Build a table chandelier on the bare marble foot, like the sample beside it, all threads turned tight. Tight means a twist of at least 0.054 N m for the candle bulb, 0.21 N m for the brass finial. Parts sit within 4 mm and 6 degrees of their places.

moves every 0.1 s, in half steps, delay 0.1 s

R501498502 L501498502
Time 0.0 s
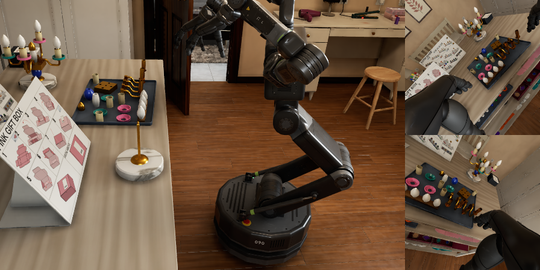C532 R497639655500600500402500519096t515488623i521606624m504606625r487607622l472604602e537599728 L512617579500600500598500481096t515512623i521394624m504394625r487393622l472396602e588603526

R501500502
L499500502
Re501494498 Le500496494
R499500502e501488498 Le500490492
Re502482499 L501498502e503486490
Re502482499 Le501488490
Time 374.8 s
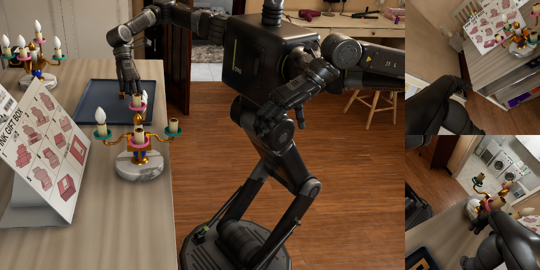C532 R448661573500600499549499413053t515513624i524581625m506581626r490540566l478539560e469602659 L556617452499600500597501522096t515512623i521394624m504394625r487393622l472396602e655585465

R521524532500460500500
R522526530500462500500
R520526528500466500500
R515528520502474501500
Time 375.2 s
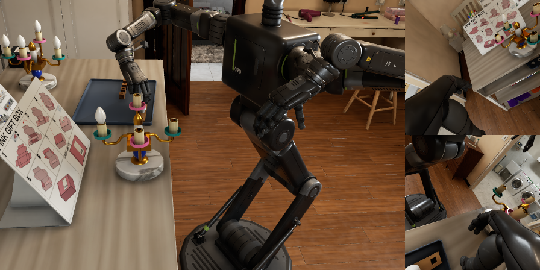C532 R453666580500600499570499429053t515513624i524581625m506581626r490540566l478539560e470603660 L556617452499600500597501522096t515512623i521394624m504394625r487393622l472396602e655585465

R509524511502484501500
R504516506501492498500
hold
hold
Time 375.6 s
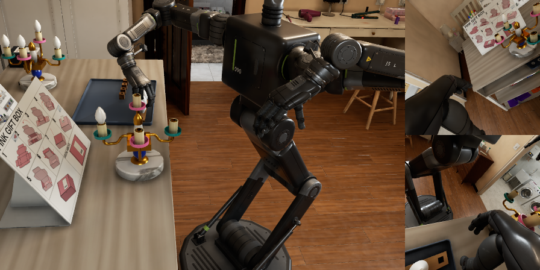C532 R454670582501600499575499434053t515513624i524581625m506581626r490540566l478539560e469604660 L556617452499600500597501523096t515512623i521394624m504394625r487393622l472396602e655585465

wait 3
R497498495
R496498494e495492496
hold
hold
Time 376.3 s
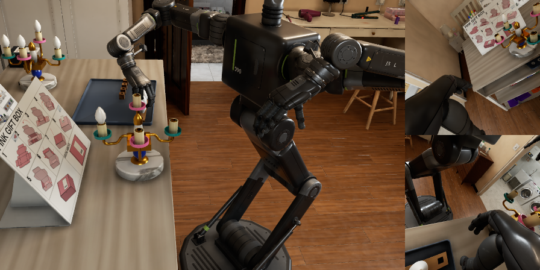C532 R454669581501600500575499434053t515513624i524581625m506581626r490540566l478539560e469603659 L556617452499600500597501523096t515512623i521394624m504394625r487393622l472396602e655584465

hold
hold
B499498500
B496489500
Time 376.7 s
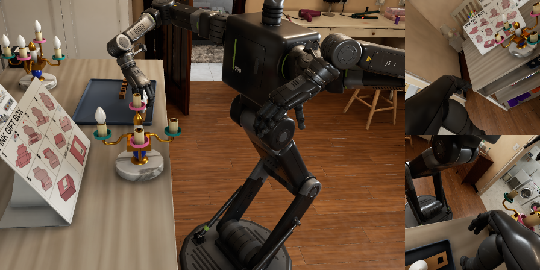C532 R454669581501600500575499434053t515513624i524581625m506581626r490540566l478539560e469603659 L556617452499600500597501522096t515512623i521394624m504394625r487393622l472396602e655584465

B490474500
B485462500
B484458500
B486463500
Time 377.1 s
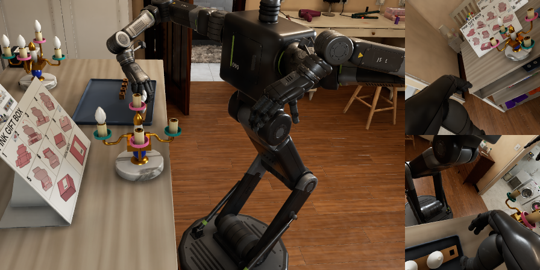C532 R451670596501600500575499434053t515513624i524581625m506581626r490540566l478539560e466603674 L552617467500600500597501522096t515512623i521394624m504394625r487393622l472396602e652584479

B490475500
hold
hold
hold
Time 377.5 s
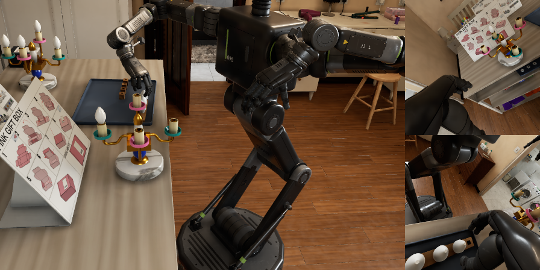C532 R450670603501600499575499434053t515513624i524581625m506581626r490540566l478539560e464603680 L551617474500600499597501523096t515512623i521394624m504394625r487393622l472396602e651584487

hold
R496502513500500500500
hold
hold
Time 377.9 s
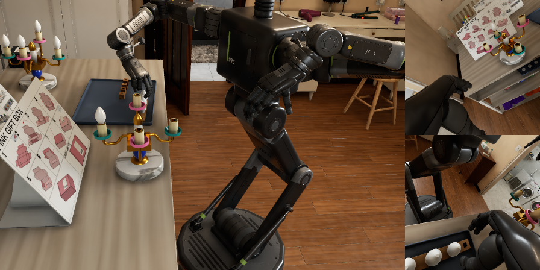C532 R450669602501600500575499434053t515513624i524581625m506581626r490540566l478539560e465603680 L551617473499600500597501522096t515512623i521394624m504394625r487393622l472396602e651584486

hold
hold
hold
hold
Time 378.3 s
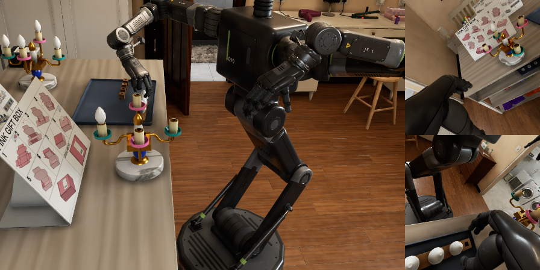C532 R450669602501600500575500434053t515513624i524581625m506581626r490540566l478539560e464603680 L551617473499600500597501522096t515512623i521394624m504394625r487393622l472396602e651584486

R499514502e501516503 Le499516497
R499532502
R501550503
R502554501499500502500
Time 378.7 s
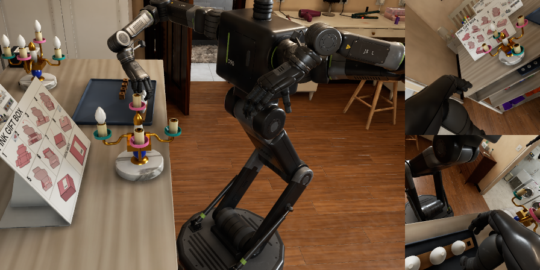C532 R450675603501600500575499434053t515513624i524581625m506581626r490540566l478539560e464606680 L551617474499600500597501522096t515512623i521394624m504394625r487393622l472396602e651586486

R500558500
R500552500
R498540499
R500528500
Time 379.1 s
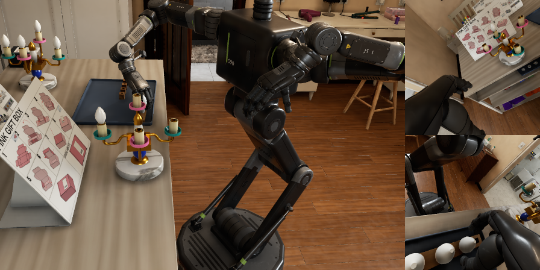C532 R451685603500600500575500434053t515513624i524581625m506581626r490540566l478539560e463607678 L551617473499600500597501522096t515512623i521394624m504394625r487393622l472396602e651586486

hold
R498504499
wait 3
Rt500506500i500494500m500494500
Rt500511500i500489500m500488500
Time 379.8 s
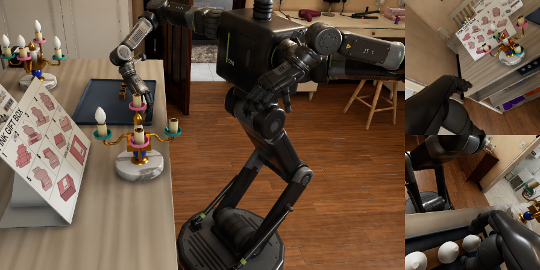C532 R450687603500600500575500434052t515513624i524580625m506580626r490540566l478539560e462608678 L551617473499600500597501522096t515512623i521394624m504394625r487393622l472396602e651586486

Rt500512500i500488500m500488500
Rt500510500i499488500m500488500
Rt500508500i499495500m500494500
Rt500498500i500499500m500499499
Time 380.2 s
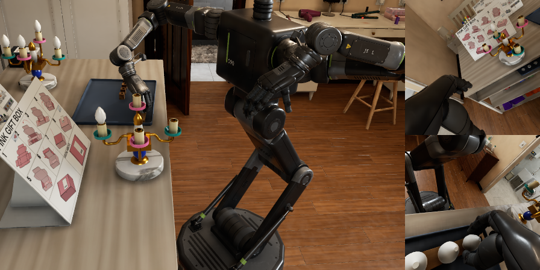C532 R450687603500600500575500434027t515525624i524567626m506567626r490540566l478539560e462608678 L551617473499600500597501522096t515512623i521394624m504394625r487393622l472396602e651586486

Rt501504499i500499499m500498498r500500499l501500499
Rt501509498i499496499m500495498r500500497l501500497
Rt501513497i499494498
Rt501511497m500495498r500500497l501500497
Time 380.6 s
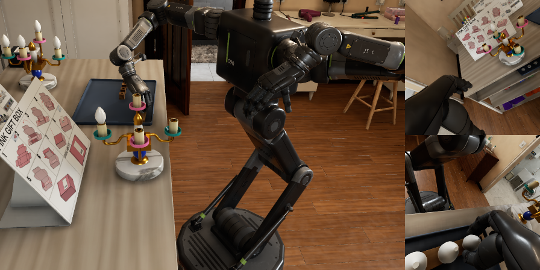C532 R450687603500600500575500434026t515525624i524566625m506566625r490540564l479539558e462608678 L551617473499600500597501522096t515512623i521394624m504394625r487393622l472396602e651586486

R499492497t500512497i499493498m500493498r500500497l501500497
R499478497
R504462489500498500500r500500497l500500498
R511452474502494501500r500500497l500500498
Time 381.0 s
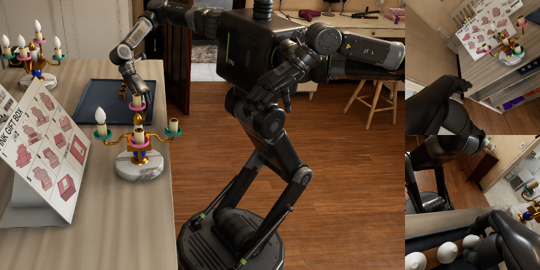C532 R451684603500600500575500434026t515526624i523566625m507566625r490540561l479539555e463607678 L551617473499600500597501522096t515512623i521394624m504394625r487393622l472396602e651586486

R520444452502488501500
R528440427500482500500e463486458
R535438413500480500500r500501498l500501499e452480440
R540440406502478501500e448480428
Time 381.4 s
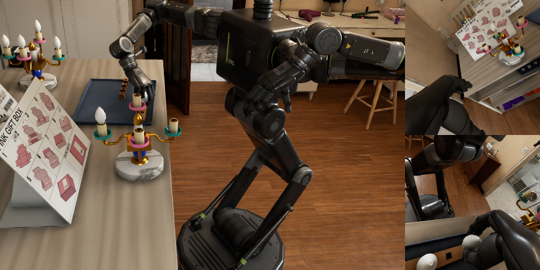C532 R455673592499600500581501442026t515525624i523566625m507566625r490540558l479539553e457605671 L551617474499600500597501522096t515512623i521394624m504394625r487393622l472396602e650586486

R542442404502476501500e447478417
R542444404500476500500r499501499l500501499e450476410
R540444404500476500500e455474401
R540448404500476500500e461478396
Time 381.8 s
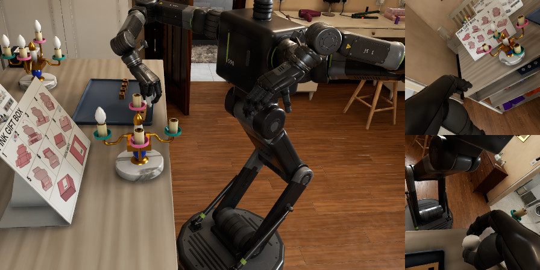C532 R464662574498600501589502455026t515525624i523566625m507566625r490541557l478541552e447600653 L551617473500600500597501522096t515512623i521394624m504394625r487393622l472396602e651586486

R542448400500476500500r500502499l500501499e467476390
R543450401500476500500e475474384
R541450402500476500500e485472381
R541450402498476499500e494474378
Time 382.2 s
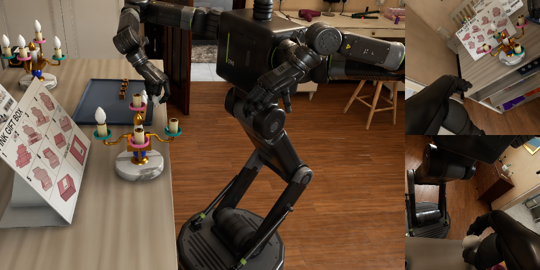C532 R472652554498600501596502471026t515526624i523566625m507566625r490543556l478542551e441595630 L551617473499600500597501522096t515512623i521394624m504394625r487393622l472396602e651586486

R543452403499476502500e504474381
R543454403499476502500e513478378
R542456404499476502500e521482379
R538460409498478499500e528482389
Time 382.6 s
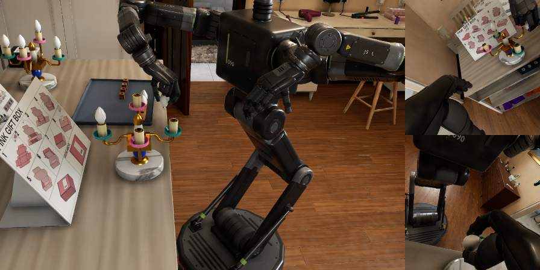C532 R481642534497600501599503487026t515526624i523566625m507566625r490543556l478542550e444590605 L551617473500600500597501522096t515512623i521394624m504394625r487393622l472396602e651586486

R534472423498482499500e531484407
R525480443497486501500e526494427
R516488463499490502500e520496452
hold
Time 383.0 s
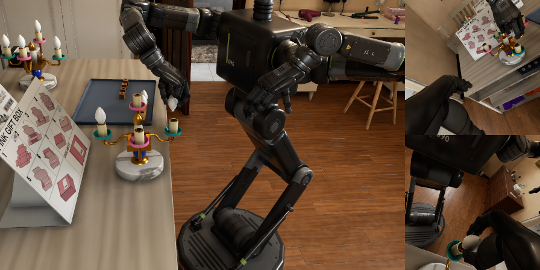C532 R488637519496600500600504500026t515526624i523566625m507566625r490543556l478542550e449588590 L551617473499600500597501522096t515512623i521394624m504394625r487393622l472396602e651586486

hold
R497498503498500499500
hold
R497502501
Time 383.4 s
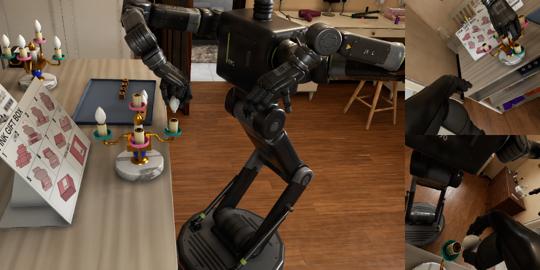C532 R488637518496600500600504501026t515526624i523566625m507566625r490543556l478542550e449588589 L551617473500600500597501522096t515512623i521394624m504394625r487393622l472396602e650586486

R497514503
R496526505498500499500t501513497i500494499m499493498
R496530507
R496524505
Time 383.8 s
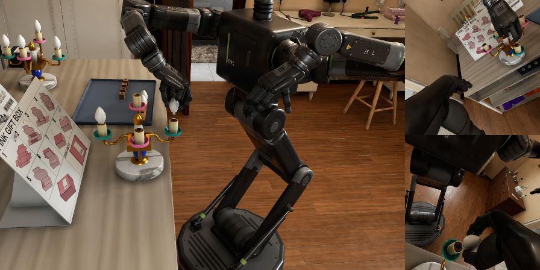C532 R488640519497600499600503501025t515526624i524565625m506566626r490543556l478542550e448591590 L551617473499600500597501522096t515512623i521394624m504394625r487393622l472396602e651586486

R497514503
hold
hold
hold
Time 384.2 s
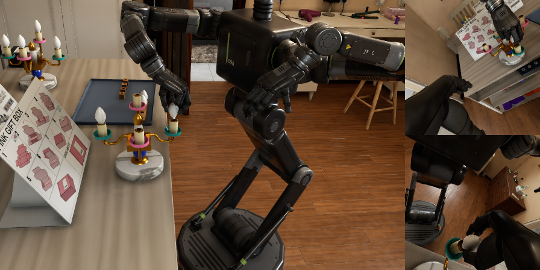C532 R487643519497600499600503501025t515526624i524565625m506566626r490543556l478542550e448592590 L551617473499600500597501522096t515512623i521394624m504394625r487393622l472396602e651586486

hold
R499498502
R501498504
hold
R499498504
hold
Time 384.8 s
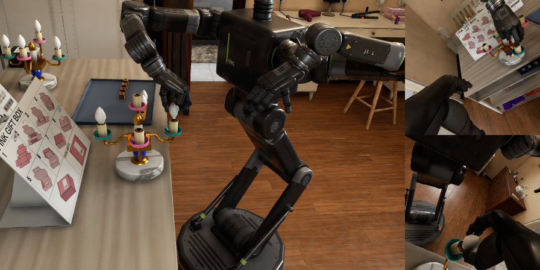C532 R488643519497600499600503501025t515526624i524565625m506566626r490543556l478542550e448592591 L551617473499600500597501522096t515512623i521394624m504394625r487393622l472396602e651586486

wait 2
R500500500
R500502500502500501500
R500506500
R497508501
R497510501
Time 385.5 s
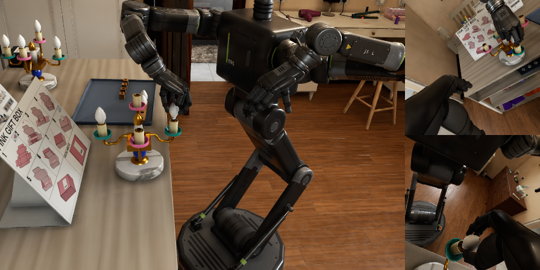C532 R488644519496600500600504501025t515526624i524565625m506566626r490543556l478542550e448593590 L551617473499600500597501522096t515512623i521394624m504394625r487393622l472396602e651586486

R497508501
R497508501
R497506501
R497498501
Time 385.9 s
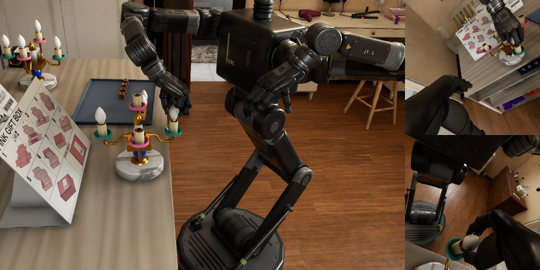C532 R488645519496600500600504501025t515526624i524565625m506566626r490543556l478542550e448593590 L551617473499600500597501522096t515512623i521394624m504394625r487393622l472396602e651586486

hold
hold
hold
hold
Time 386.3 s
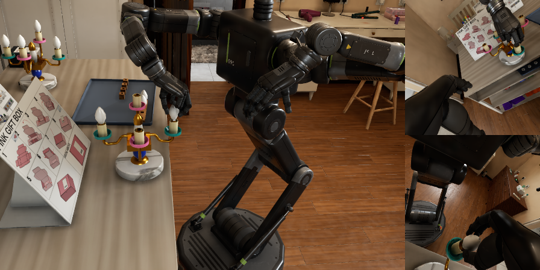C532 R488645519496600500600504501025t515526624i524565625m506566626r490543556l478542550e448593590 L551617473499600500597501522096t515512623i521394624m504394625r487393622l472396602e651586486

hold
R497500503498544499500
R497500503496590499500e478472573
R496500505496614501500
R496500505496614501500
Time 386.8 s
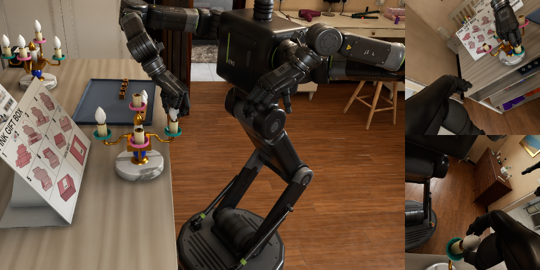C532 R488645519496600500589504455025t515526624i524565625m506566626r490543556l478542550e445588601 L551617473499600500597501522096t515512623i521394624m504394625r487393622l472396602e650586486

R499500504494600498500e510418554
R499500502494586498500e529396528
R498500499496578499500e549376504
R498500499498568499500
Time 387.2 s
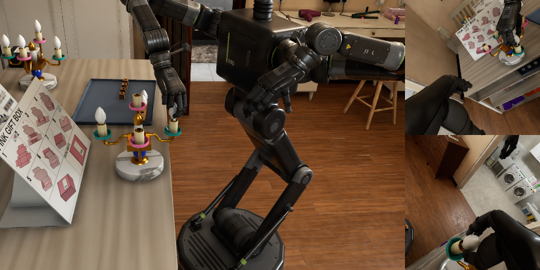C532 R488645519496600499546501411025t515526624i524565625m506566626r490543556l478542550e450569608 L551617473499600500597501522096t515512623i521394624m504394625r487393622l472396602e651586486

R497500501498558499500e576384473
R498500506499550497500e570412473
R498500506499550497500e540456482
R499500504500556500500e496508492
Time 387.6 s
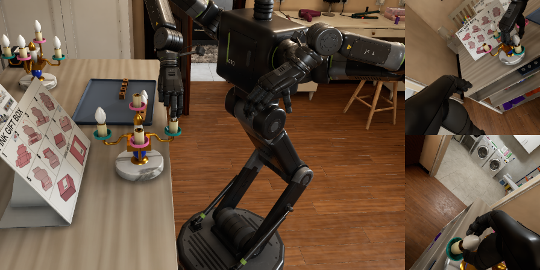C532 R488646520497600500511500401025t515526624i524565625m506566626r490543556l478542550e462552603 L552617473499600500597501523096t515512623i521394624m504394625r487393622l472396602e651586486

R497500501498574499500e478536484
R497500501496592499500
R498498499496606501500e507522435
R501500498496614501500
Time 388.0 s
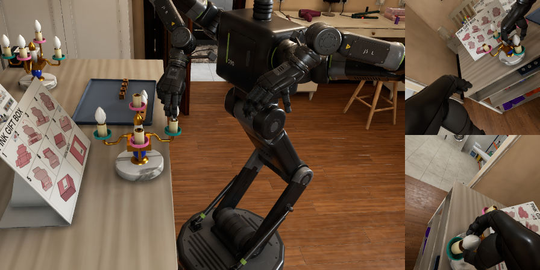C532 R488645520497600500454498411025t515526624i524565625m506566626r490543556l478542550e460557597 L551617473500600500597500522096t515512623i521394624m504394625r487393622l472396602e650586486

R501500498496616499500
R499500502496612499500
R499500504498578499500e544500437
R501500504500536500500
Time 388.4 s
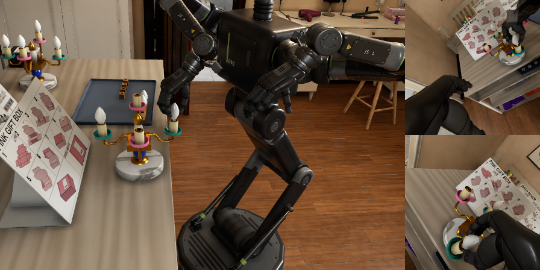C532 R488646519496600499408496461025t515526624i524565625m506566626r490543556l478542550e468558582 L552617473499600500597501523096t515512623i521394624m504394625r487393622l472396602e650586486

hold
hold
hold
hold
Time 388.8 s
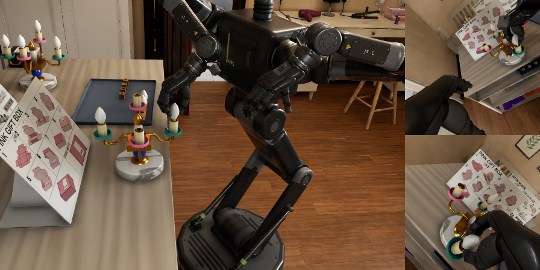C532 R488646519496600499406496465025t515526624i524565625m506566626r490543556l478542550e469558581 L551617473500600500597500522096t515512623i521394624m504394625r487393622l472396602e650586485

R500498500503498499500t500506499i499497500m500496499
R499498502503494499500t500499500i500499500m500499500
R497500501500486500500i500501500m500501500
R499500502500470500500t500498500i500502500m500502500
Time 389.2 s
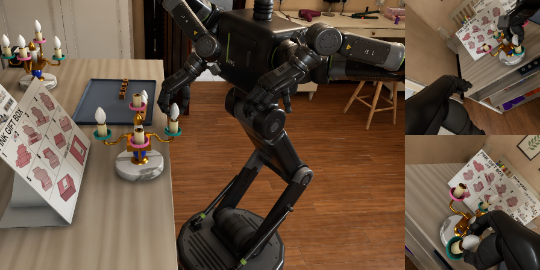C532 R488645519496600500408496461028t515524624i525566626m506567626r490543556l478542550e469558581 L551617473499600500597501522096t515512623i521394624m504394625r487393622l472396602e650586486

R497500501503440499500t500498500i500502500m500502500
R497500501503410499500t500497500i500503500m500503500e449508572
R497500503503392499500t500499500
R497498503502392501500e451516585
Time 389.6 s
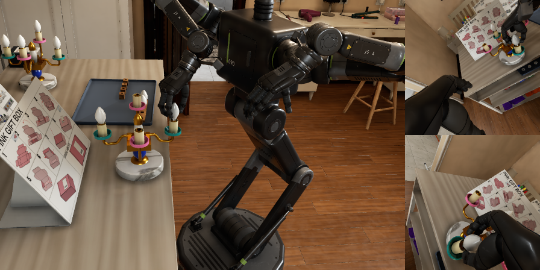C532 R488646519497600500441498419033t515522624i525570626m506570626r490543556l478542550e460559594 L551617473499600500597501522096t515512623i521394624m504394625r487393622l472396602e651586486

R497498501502402501500i500502500m500502500r500499502l500499501
R498498499502412501500m500501499r500498506l501498505e483502551
R498498499503420499500r500499505l500498504e498490533
R496498499502430501500i499500499r500499503l501499506
